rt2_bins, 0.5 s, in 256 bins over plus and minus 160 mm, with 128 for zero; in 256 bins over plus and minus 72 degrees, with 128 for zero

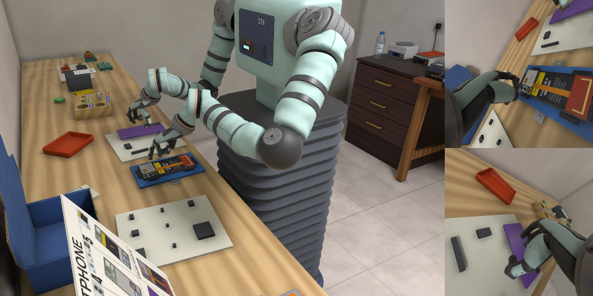R 386 -233 64, -1 0 -100, 52 -86 0, 27, tips 13 12 91, 13 67 92, 6 37 62. L 378 36 69, 0 0 -100, -88 48 1, 0, tips 27 -66 80, 24 -93 102, 5 -34 54. Base. Camera 625 878 585, -39 -78 -49, -89 45 -1

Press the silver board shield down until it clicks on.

0 118 83 125 129 127 81 168 128 128 128 128 128 128 128 128 128 133 111 110 128 128 128 255 128 128 128 128 128 128 128 128 128 128 128 128
